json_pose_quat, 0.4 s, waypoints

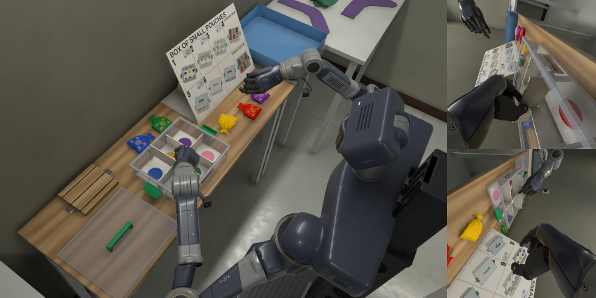R 500 -259 193, 82 -7 -57, 8 100 0, 25, tips 15 19 124, 15 74 125, 6 44 74, -10 40 66, -22 39 60. L 536 93 80, 67 -7 -74, -2 99 -12, 0, tips 16 -41 124, 17 -54 125, 6 -45 63, -10 -43 56, -22 -42 51. Base. Camera 97 636 1086, 28 -54 -79, -83 -55 9
{"right": {"position": [0.500, -0.259, 0.193], "rotation": [0.462, 0.037, 0.886, -0.019], "gripper": 0.025, "thumb": [0.015, 0.019, 0.124], "index": [0.015, 0.074, 0.125], "middle": [0.006, 0.044, 0.074], "ring": [-0.010, 0.040, 0.066], "little": [-0.022, 0.039, 0.060]}, "left": {"position": [0.536, 0.093, 0.080], "rotation": [0.356, -0.029, 0.933, -0.051], "gripper": 0.000, "thumb": [0.016, -0.041, 0.124], "index": [0.017, -0.054, 0.125], "middle": [0.006, -0.045, 0.063], "ring": [-0.010, -0.043, 0.056], "little": [-0.022, -0.042, 0.051]}, "base": [0.000, 0.000, 0.000]}

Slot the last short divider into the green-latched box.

{"right": {"rotation": [0.457, 0.040, 0.888, -0.023], "gripper": 0.024, "middle": [0.006, 0.043, 0.075], "little": [-0.021, 0.039, 0.060]}, "left": {"position": [0.536, 0.093, 0.054], "rotation": [0.351, -0.034, 0.934, -0.051], "thumb": [0.017, -0.050, 0.121], "index": [0.018, -0.045, 0.122], "little": [-0.021, -0.042, 0.051]}, "base": [0.000, 0.000, 0.001]}
